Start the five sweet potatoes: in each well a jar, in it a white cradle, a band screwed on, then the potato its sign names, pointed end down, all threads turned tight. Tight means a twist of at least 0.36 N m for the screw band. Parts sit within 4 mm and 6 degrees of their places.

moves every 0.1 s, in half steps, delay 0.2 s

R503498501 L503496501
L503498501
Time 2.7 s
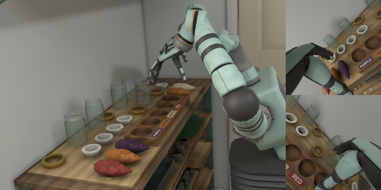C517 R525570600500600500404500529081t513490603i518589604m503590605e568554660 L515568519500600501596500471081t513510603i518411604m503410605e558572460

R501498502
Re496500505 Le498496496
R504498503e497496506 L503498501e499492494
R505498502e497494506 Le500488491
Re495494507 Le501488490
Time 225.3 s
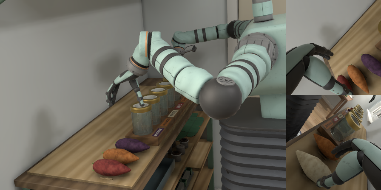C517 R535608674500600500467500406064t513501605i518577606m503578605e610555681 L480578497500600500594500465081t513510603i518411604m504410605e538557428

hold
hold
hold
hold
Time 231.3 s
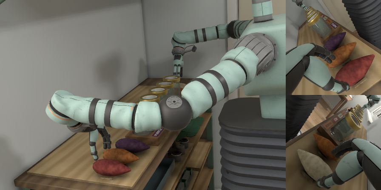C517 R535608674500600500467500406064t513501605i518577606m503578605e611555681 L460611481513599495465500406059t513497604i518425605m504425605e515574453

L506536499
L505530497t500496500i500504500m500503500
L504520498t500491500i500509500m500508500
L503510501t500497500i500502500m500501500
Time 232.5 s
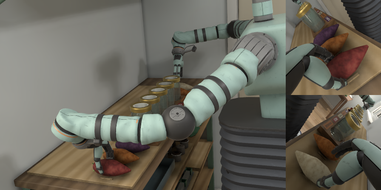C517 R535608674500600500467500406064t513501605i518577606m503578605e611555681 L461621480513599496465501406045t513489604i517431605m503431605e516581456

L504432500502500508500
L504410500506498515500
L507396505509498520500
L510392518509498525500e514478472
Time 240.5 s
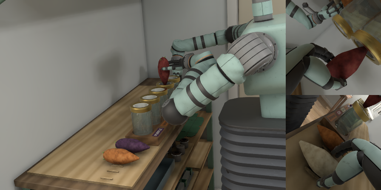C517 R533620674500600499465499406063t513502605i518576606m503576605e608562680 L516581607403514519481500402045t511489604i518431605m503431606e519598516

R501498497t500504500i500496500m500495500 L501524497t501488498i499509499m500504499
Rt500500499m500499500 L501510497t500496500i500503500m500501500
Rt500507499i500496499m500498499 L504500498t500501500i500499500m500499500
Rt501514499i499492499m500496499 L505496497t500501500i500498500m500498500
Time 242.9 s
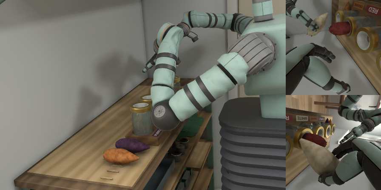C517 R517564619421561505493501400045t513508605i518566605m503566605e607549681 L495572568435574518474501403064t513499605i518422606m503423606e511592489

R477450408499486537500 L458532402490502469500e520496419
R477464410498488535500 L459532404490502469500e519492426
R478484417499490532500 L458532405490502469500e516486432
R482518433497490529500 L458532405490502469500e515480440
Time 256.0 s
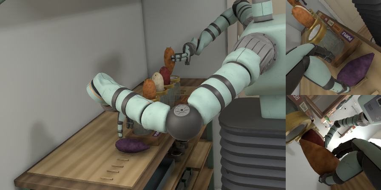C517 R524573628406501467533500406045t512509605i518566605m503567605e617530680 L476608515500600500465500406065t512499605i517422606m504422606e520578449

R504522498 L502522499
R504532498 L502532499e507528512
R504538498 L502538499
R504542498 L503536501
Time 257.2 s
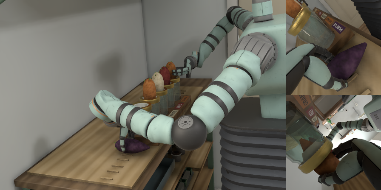C517 R524589628406501467533500406048t513507605i518567606m503568606e610538681 L476621515500600500465500406047t512492605i517432606m504432606e523586452

R530498509t500495500i500507500m500507500 L502494499t501482498i500509499m500506499
R543498513t500493500i500509500m500509500 L502480499
R552494517t500496500 L502464499t501483498i500510499m500507499
R549484519 L504452500503502505500i500511499m500508499
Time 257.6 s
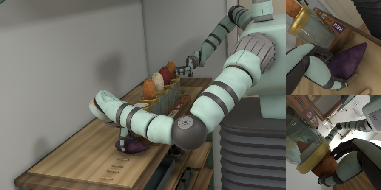C517 R529589630405501467533500405056t512504605i518572606m503573606e615537681 L476621515500600500465500406045t513491605i518433605m504433605e523586451

R540474519498500501500 L504448498504504512500
R532458521 L505448497509508520500t501482497
R528446523i499500500 L505448497513510527500
R528446526 L505448497514512531500
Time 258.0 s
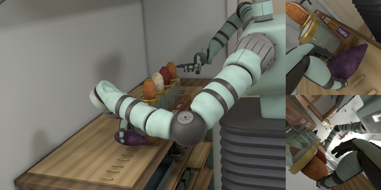C517 R538585634405500468532500405064t512501605i518577606m503578606e626532679 L476611515494600502463500407045t513491605i518433606m504433605e523582448

R528452526 L505448497515512533500
R527468524 L505450497514512531500e520516491
R522484520 L506450499516512530500
R513492511 L506450499519512531500
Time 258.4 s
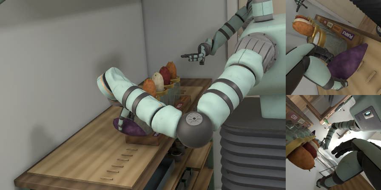C517 R544575640405500468532500405064t512501605i517577606m503578606e636527675 L476600515471595515455500411045t513491605i518433606m504433606e527583445

L507450501519512531500
L508452502518512529500
R502498499 L508452507520512528500
L511454512520512528500
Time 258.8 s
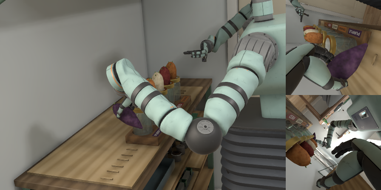C517 R546574642405500467533500405064t512501605i517577606m503578606e638527675 L477589515452582530447500415045t513491605i518433606m504433606e532587444

L515456515520512528500
L517458518522512529500
L518462524522512529500e509544534
L520468528521512527500e508548541
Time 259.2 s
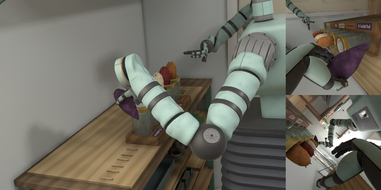C517 R546574642405500467533500405064t512501605i517577606m503578606e637527675 L478579519439565546439500421045t513491605i518433606m504433606e534594447

L522474532523512526500
L522480536525512525500
L524484540525512525500
L526488540525512525500
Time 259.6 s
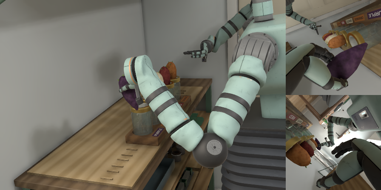C517 R546574642405500467533500405064t512501605i517577606m503578606e637527675 L482573526433542562432500426045t513491605i518433606m504433606e537604456

L525492539525512525500
L523498538524512523500
L521506534524510519500
L514510522519508515500
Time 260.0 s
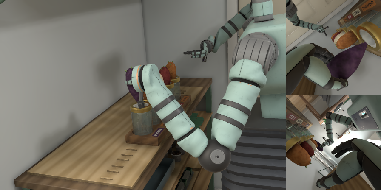C517 R546574642405500467533500405064t512501605i517577606m503578606e638527675 L487570535434516573426500433045t513491605i518433606m504433606e543615469

L507512510513506511500t499483497
L505508502
hold
L501498497
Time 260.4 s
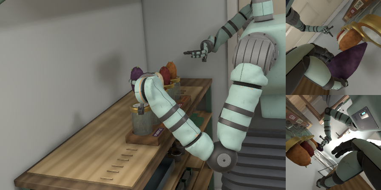C517 R546574642405500467533500405064t512501605i517577606m503578606e638527675 L490573540437500578422500437045t513491604i518433606m504433606e549619477

hold
L502498499t500480497i499512498
L502508499t501479497m500509498e508506511
L504522498t501478497i499513498
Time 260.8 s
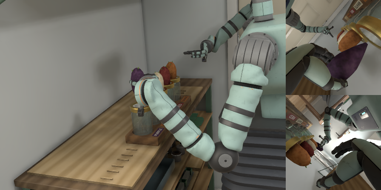C517 R546574642405500467533500405064t512501605i517577606m503578606e637527675 L490573540437500578422500437045t513491604i518433606m504433606e549619477

L504532498
L502540499
L502544499
L501544497
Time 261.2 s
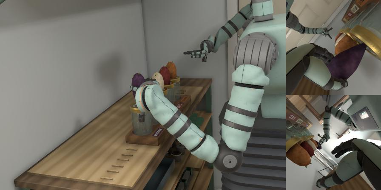C517 R546574642405500467533500405064t512501605i517577606m503578606e637527675 L490580540437500578422500437045t513491605i517433605m503433606e554622479

L501534497
L504524498t500483498i500510499m501506499
Lt500494500i500503500m500502500
L503500496t500501500i500499500m500499500e502500492
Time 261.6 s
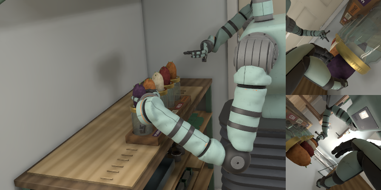C517 R546574642405500467533500405064t512501605i517577606m503578606e637527675 L490589540437500578422500437045t513491605i517433606m504433606e559623480

L502498495t500501500i500499500
L503498494t500502500i500498500m500498500
L510498485t500502500i500498500m500498500
L519498476t500505500i500494500m500493500
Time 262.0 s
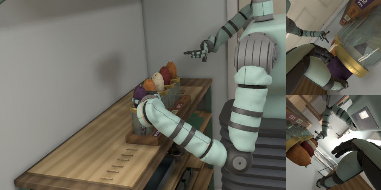C517 R546574642405500467533500405064t512501605i517577606m503578606e637527675 L490589540437500578422500437049t513493605i518431606m504431606e560623479

L528496464t500507500i500492500m500491500
L534494457t500505500
L529486457
L519476460
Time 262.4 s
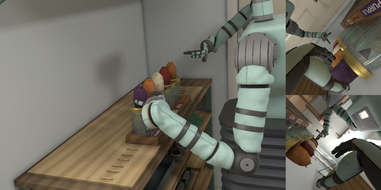C517 R546574642405500467533500405064t512501605i517577606m503578606e637527675 L496589533437500577423500437063t513499605i518424606m503423606e565623473

L509460461
L502448462
L500446459
L500452457
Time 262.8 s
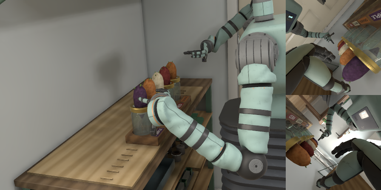C517 R546574642405500467533500405064t512501605i517577606m503578606e637527675 L498581525437501578422500437065t513499605i518423606m503422606e564620464

L501468461
L503482469
L504492482
hold
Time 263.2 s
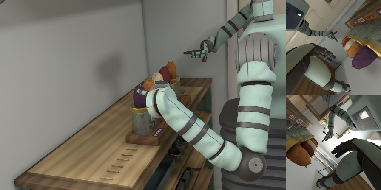C517 R546574642405500467533500405064t512501605i517577606m503578606e637527675 L498574516437500578422500437065t513499605i518423606m503422606e562616457

hold
hold
hold
hold
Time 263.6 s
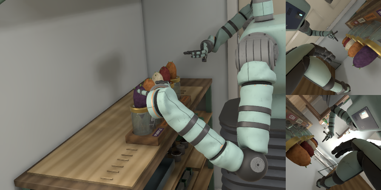C517 R546574642405500467533500405064t512501605i517577606m503578606e637527675 L498574516437500578422500437065t513499605i518423606m503422606e562616457

hold
hold
hold
hold
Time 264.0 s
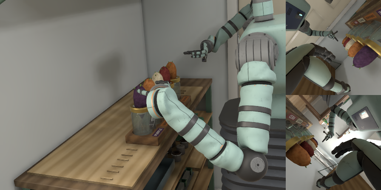C517 R546574642405500467533500405064t512501605i517577606m503578606e637527675 L498574516437500578422500437065t513499605i518423606m503422606e562616457

done
